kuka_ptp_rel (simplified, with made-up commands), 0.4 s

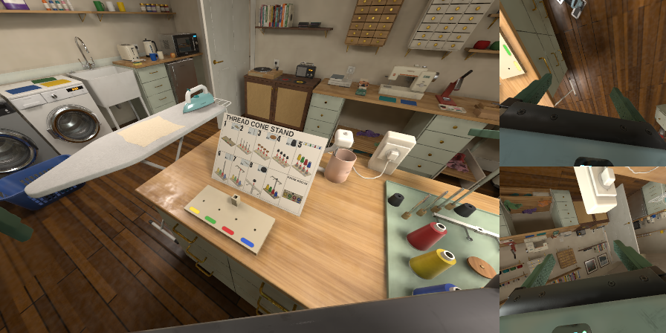R joints 116 85 -101 49 -32 40 122, 517 -789 301, 93 -1 -38, 5 100 7, 110. L joints 134 89 -88 132 -69 111 -108, 281 396 311, 0 0 -100, -43 90 0, 110. Torso joints 479. Base. Camera 146 -8 567, 74 -7 -67, -10 -100 0

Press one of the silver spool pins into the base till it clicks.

R: PTP_REL {A1 6.63, A2 -2.72, A3 -6.28, A4 -5.67, A5 -15.77, A6 11.90, A7 8.80}
L: PTP_REL {A1 0.06, A2 0.00, A3 0.07, A4 0.00, A5 0.06, A6 0.05, A7 0.02}
